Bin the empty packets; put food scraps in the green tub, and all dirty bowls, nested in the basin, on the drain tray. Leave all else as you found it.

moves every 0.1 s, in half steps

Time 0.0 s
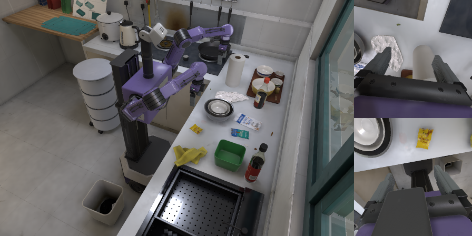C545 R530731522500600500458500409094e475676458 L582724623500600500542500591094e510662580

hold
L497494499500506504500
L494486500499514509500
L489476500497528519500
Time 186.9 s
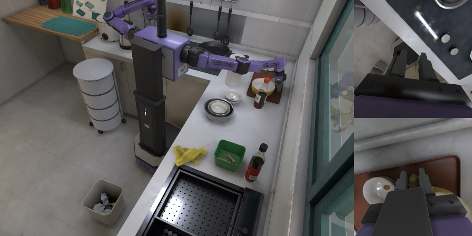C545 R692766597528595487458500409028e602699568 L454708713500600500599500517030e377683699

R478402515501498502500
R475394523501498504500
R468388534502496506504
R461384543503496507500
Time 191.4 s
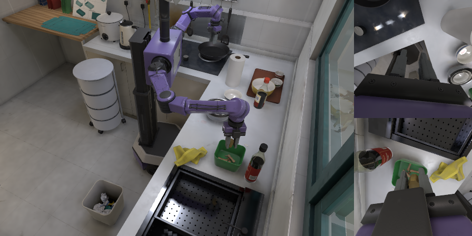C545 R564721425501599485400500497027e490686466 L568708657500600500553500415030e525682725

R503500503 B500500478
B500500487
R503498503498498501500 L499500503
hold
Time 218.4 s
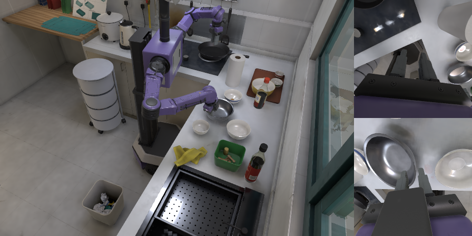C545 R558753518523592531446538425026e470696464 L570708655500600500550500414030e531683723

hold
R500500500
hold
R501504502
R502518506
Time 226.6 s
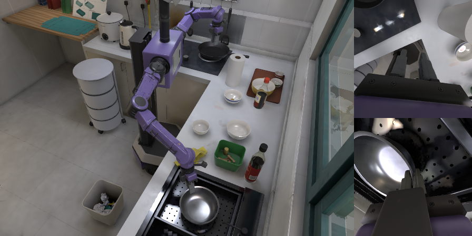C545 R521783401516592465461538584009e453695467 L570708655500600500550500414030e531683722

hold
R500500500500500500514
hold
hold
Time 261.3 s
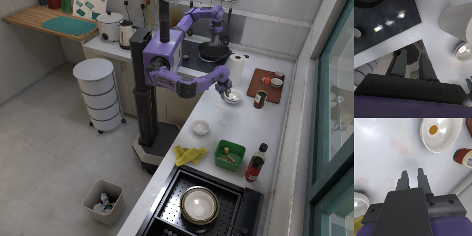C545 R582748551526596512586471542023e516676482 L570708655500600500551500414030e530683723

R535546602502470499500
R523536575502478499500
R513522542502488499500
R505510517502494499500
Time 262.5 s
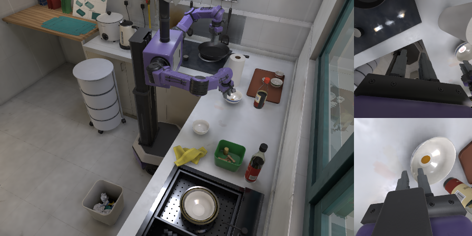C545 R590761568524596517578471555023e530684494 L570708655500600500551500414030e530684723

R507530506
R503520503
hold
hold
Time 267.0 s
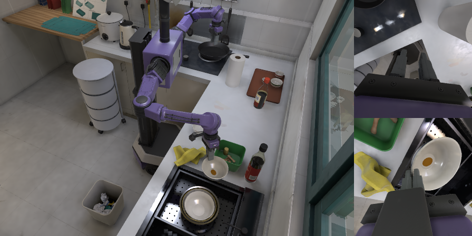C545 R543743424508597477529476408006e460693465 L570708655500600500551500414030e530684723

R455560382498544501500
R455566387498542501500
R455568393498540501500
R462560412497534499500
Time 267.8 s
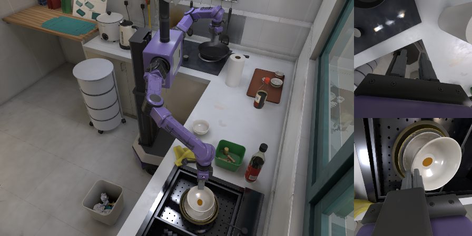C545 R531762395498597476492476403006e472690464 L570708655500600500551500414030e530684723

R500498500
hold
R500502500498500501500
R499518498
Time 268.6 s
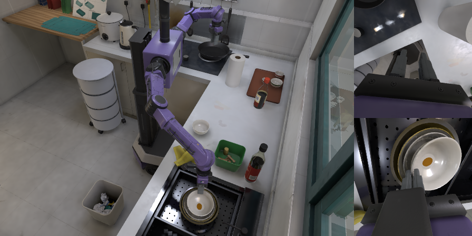C545 R531772394498597476492476403006e476691464 L570708655500600500551500414030e530684723

R499536498
R500520500
R498508501498500501510
R500500500500500500508
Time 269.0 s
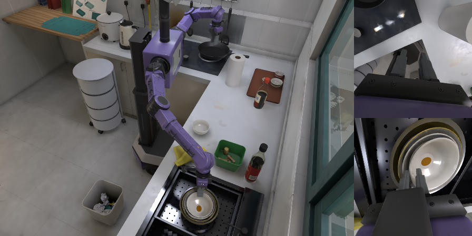C545 R531776394498597475492475403016e479693464 L570708655500600500551500414030e530684723

R498500501500500500500
hold
hold
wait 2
R500478504
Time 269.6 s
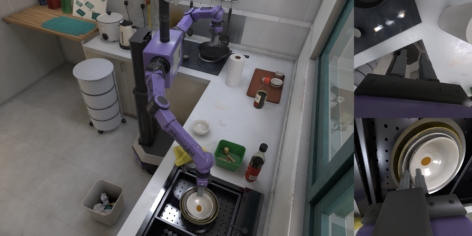C545 R531776394498597476492476403014e478693464 L570708655500600500551500414030e530684723

R501454513
R504430531501496502500
R506422552501492504500
R509424581505484507500
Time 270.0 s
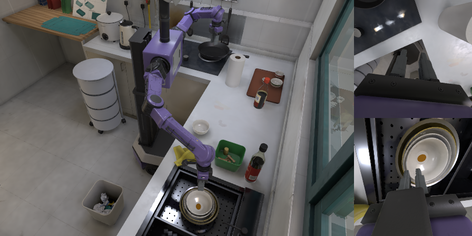C545 R531767397498597476494476403014e471691464 L570708655500600500551500414030e530684723

R510430606506478510505
R512440622508474514500
R513448630509472516514
R514458637509470516500
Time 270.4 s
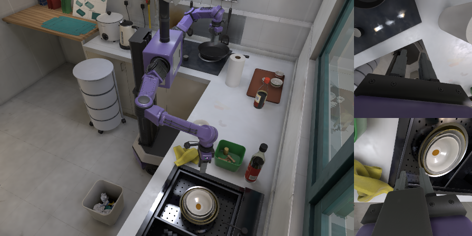C545 R534754419494598479511480403030e460694465 L570708655500600500551500414030e530683723

R513466639507470517509
R512476642507470517500
R513482641507470517510
R513488641507468519500
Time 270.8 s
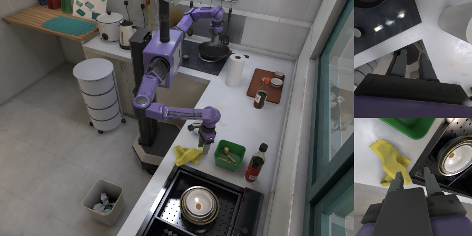C545 R536748445489597481531485406049e459695465 L570708655500600500551500414030e530683723

R513494641506468519506
R512500642503470518500
R512506642503470518500e561468495
R512514642503470518500e573464499
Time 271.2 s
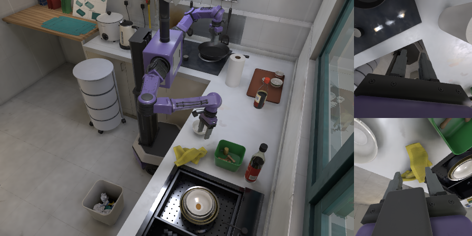C545 R539748470482596479550490414055e467689464 L570708655500600500551500414030e530683723

R513524639503468518500
R513532635502470516500
R511538625502472516500
R509536602501478513500
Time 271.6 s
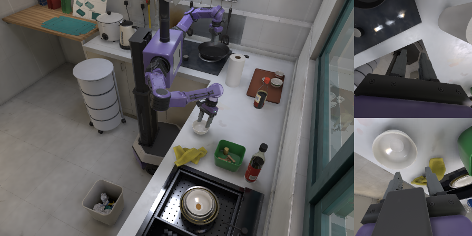C545 R541753494476594475566497425055e484682466 L570708655500600500551500414030e530683723

R506530573501484508500
R504520542
hold
R500504504
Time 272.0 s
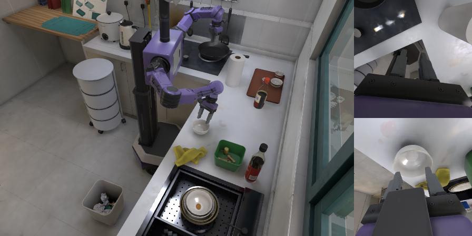C545 R542756504474593473571499430055e494682468 L570708655500600500551500414030e530683723

hold
R498500501501500502500
hold
R500500500
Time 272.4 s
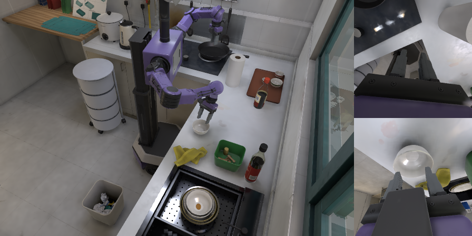C545 R542757504473593473571500430055e494682468 L570708655500600500551500414030e530683723

R499504498
R495520493
R491536488
R488544487
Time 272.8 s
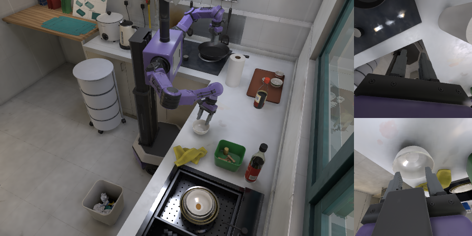C545 R541760503473593473571500429055e493683468 L570708655500600500551500414030e530683723

R488540487
R489536489
R490530491500500500528
R494520496
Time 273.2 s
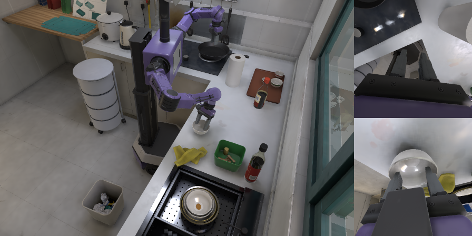C545 R539767501473593473571500429069e492686467 L570708655500600500551500414030e530683723

R497510499
hold
R499506498
hold
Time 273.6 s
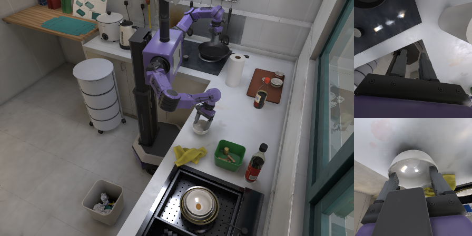C545 R539767501473593473571500429073e492686467 L570708656500600500551500414030e530683723

R499502498
R499488498499500498500
R499472498
R499460498
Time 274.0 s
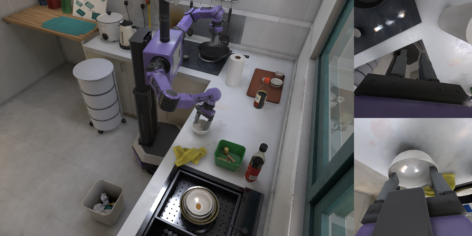C545 R539766501473593473571500429073e491685467 L570708655500600500551500414030e530683723

R498460501
R499472503
hold
hold
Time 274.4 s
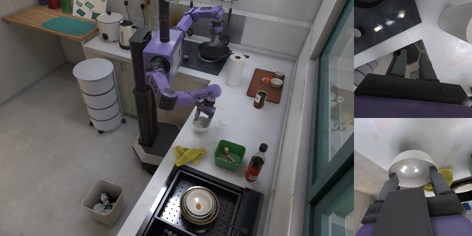C545 R539760501474593473571500429073e490683467 L570708655500600500551500414030e530683723

hold
hold
hold
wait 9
R502484478500498500500
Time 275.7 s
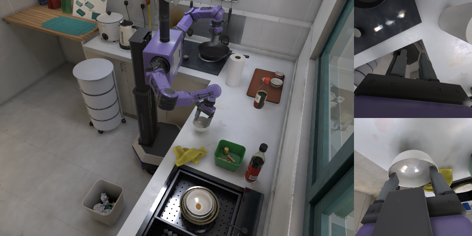C545 R539760501474593473571500430073e490683467 L570708655500600500551500414030e530683723

R504470455500496500500
R506452422500494500500
R504444402500490500500
R504440386500488500500
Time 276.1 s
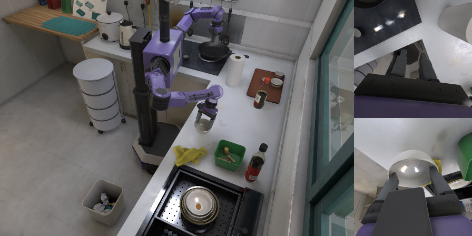C545 R540751486475593473574500433073e481682466 L570708655500600500551500414030e530683723

R504444380498486501500
R504450376498486501500
R505458373498484501500
R504466371498482501500
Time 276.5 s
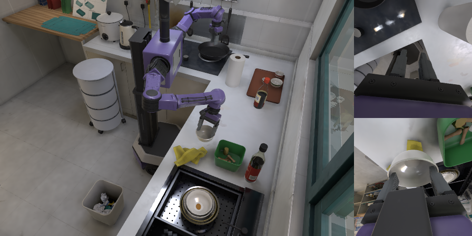C545 R541743464478593471580500440073e471684465 L570708655500600500551500414030e530683723

R503474367498478501500
R502482366498476501500
R502490366498474501500
R502500366498472501500
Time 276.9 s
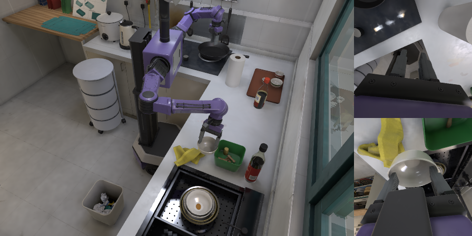C545 R541740439482593468588501453073e467686465 L570708655500600500551500414030e530683723

R502506366497470499500
R500514366497468499500
R499522369497466499500
R494532371498466501500
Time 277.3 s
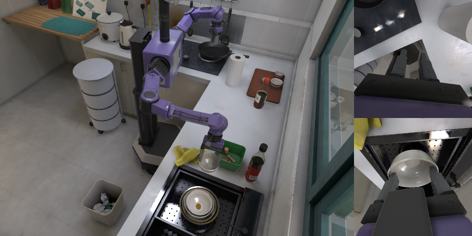C545 R541743415489593465596500472073e468686465 L570708655500600500551500414030e530683723

R490538373497466499500
R483546377497466499500
R477552382497466499500
R467558390497468499500
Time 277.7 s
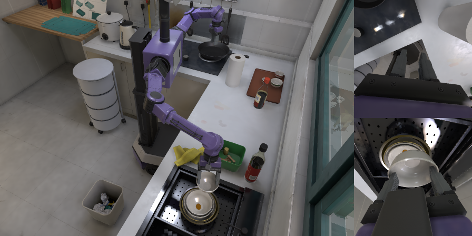C545 R537753393497593464600500493073e474686464 L570708655500600500551500414030e530683723

R460560400497470499500
R459554419497474499500
R466542442497480499500
R479524470
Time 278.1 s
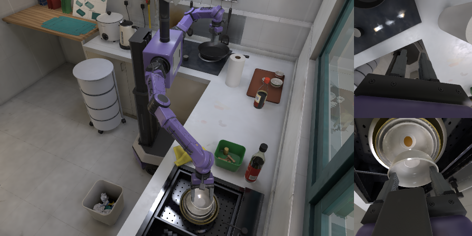C545 R531761380503593463600500507073e479690465 L570708655500600500551500414030e530683723

R493508488
hold
hold
R500500500
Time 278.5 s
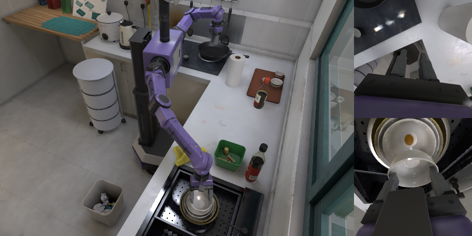C545 R530763378503593463600500509074e480691465 L570708655500600500551500414030e530683723

hold
hold
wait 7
R500522500
R500546500
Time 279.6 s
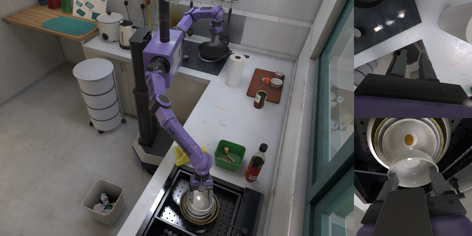C545 R530763378503593463600500509074e481691465 L570708655500600500551500414030e530683723

R500566500
R500568500
R498558501
R501544502
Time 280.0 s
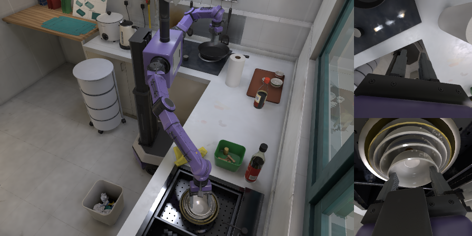C545 R530776378503593463600500509074e486697466 L570708655500600500551500414030e530683723

R500524500
hold
R500504500500498500490
R500504500500498500490
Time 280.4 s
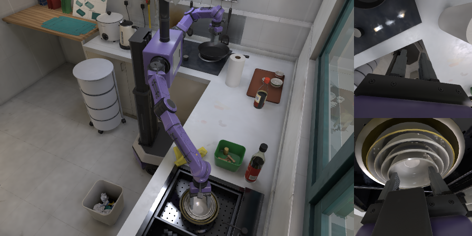C545 R530778378503593462600500509064e487699466 L570708656500600500551500414030e530683723

R499504498500500500491
hold
hold
hold
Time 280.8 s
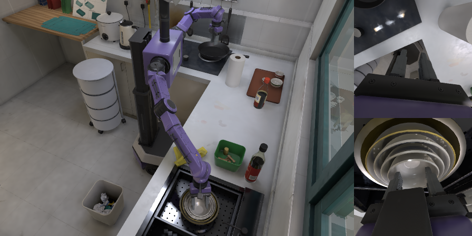C545 R530779378503593462600500509055e487699466 L570708655500600500551500414030e530683723

hold
hold
R499476507
R499452518
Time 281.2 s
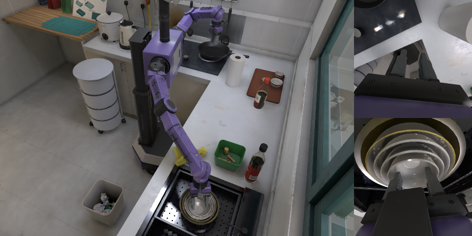C545 R530778378503593462600500509055e486698466 L570708655500600500551500414030e530683723

R504430537
R511424554
R526420576
R537420593
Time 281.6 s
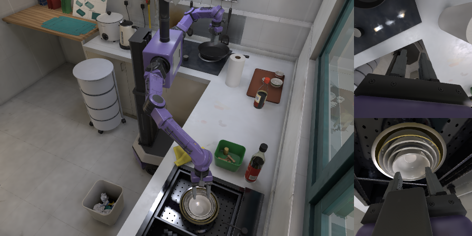C545 R531767385504592462600500509055e472690464 L570708655500600500551500414030e530683723

R544418605
R545418607
R544418610
R543418608
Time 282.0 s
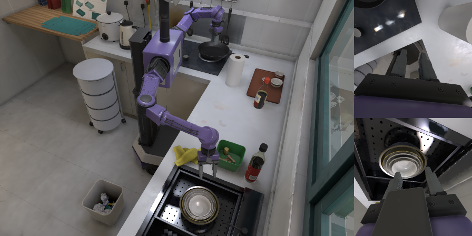C545 R539752404504592462600500509055e463692465 L570708655500600500551500414030e530683723

R544418610
R546418609
R546418609
R544418610
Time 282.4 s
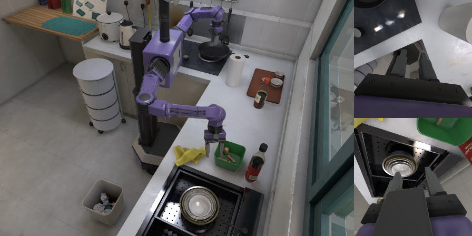C545 R548735426504592462600500509055e464689465 L570708655500600500551500414030e530683723

R544418610e537462500
R544418610
R546420609
R546420611
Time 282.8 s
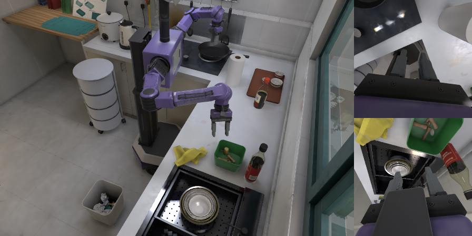C545 R555721444504592462600500509055e471681465 L570708655500600500551500414030e530683723

R546420611
R544420610
R543420608
R540426600
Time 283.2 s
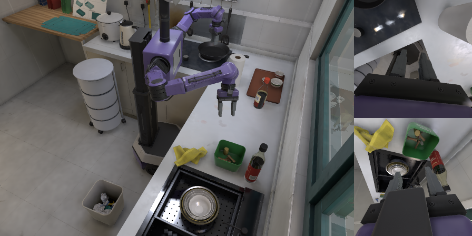C545 R564704466503592462600500509055e482669469 L570708655500600500551500414030e530683723

R533440584
R524456559
R513476533
hold
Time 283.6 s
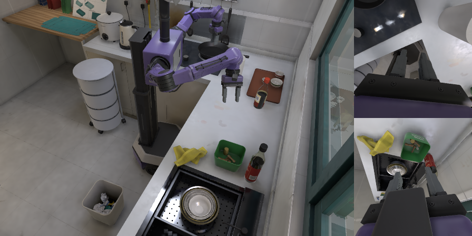C545 R570695479503592462600500509055e489661474 L570708656500600500551500414030e530683723

hold
hold
hold
hold
R500498500 B500500503
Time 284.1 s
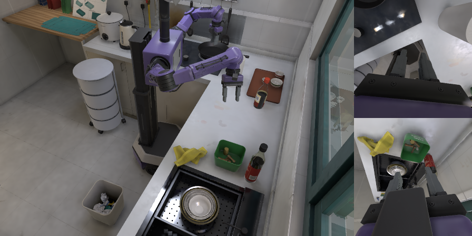C545 R570695479503593462600500509055e490661474 L570708655500600500551500414030e530683723

B500500509
B500500518
B500500525
R501500504 B500500532
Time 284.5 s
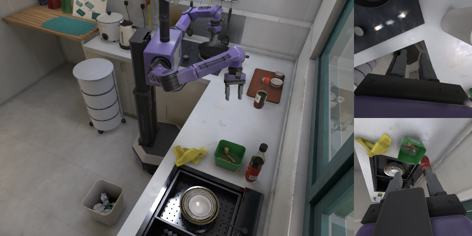C545 R575695483505593463599500513055e495661475 L567708659500600500554500416030e525683725

L499500503 B500500538
B500500545
B500500550
R501500502500498500500 B500500556
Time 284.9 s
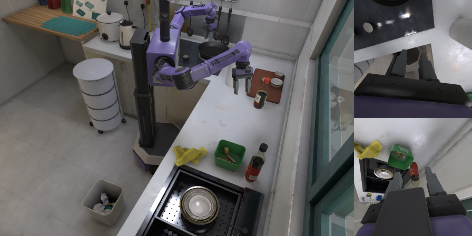C545 R589695497510593464597500526055e511661479 L559708671500600500564500424030e508684731

B500500561
L499500503 B500500567
R501498502 B500500571
B500500575
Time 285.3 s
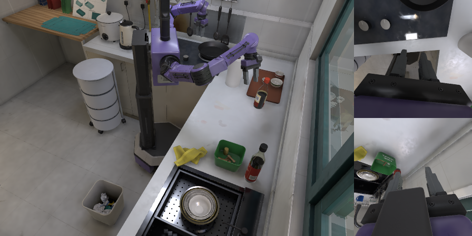C545 R604695518516593466591500542055e533661489 L546708685500600500576500435030e483684736

B500500578
B500500582
B500500584
B500500586
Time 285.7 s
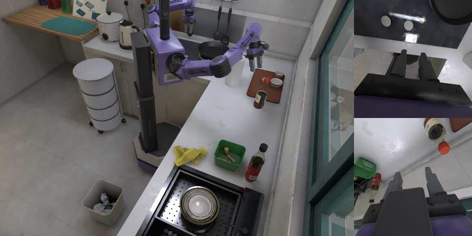C545 R620695551523593470579500562055e558661507 L525708700500600500589500454030e451684735

B500500587
B500500588
B500500588
R500500500 B500500588
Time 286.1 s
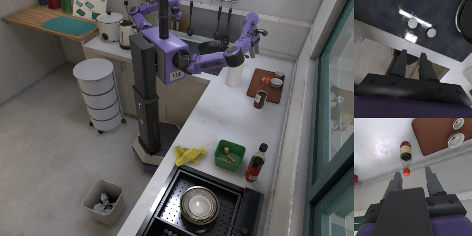C545 R628695591530593477561500579055e579661532 L498708711500600500598500478030e418684726

B500500587
B500500585
B500500582
B500500580
